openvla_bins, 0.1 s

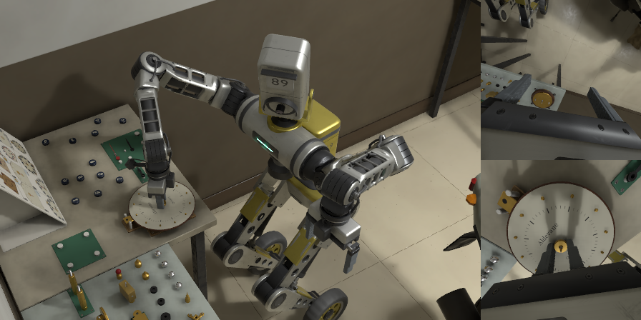R -236 123 1893, -1 71 71, 7 -70 71, 24. L 198 202 1410, -1 71 70, 62 55 -55, 110. Base. Camera 1469, 1 -71 -70

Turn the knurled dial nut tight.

128 128 128 128 129 129 78 128 128 128 128 128 128 255 128 128 128
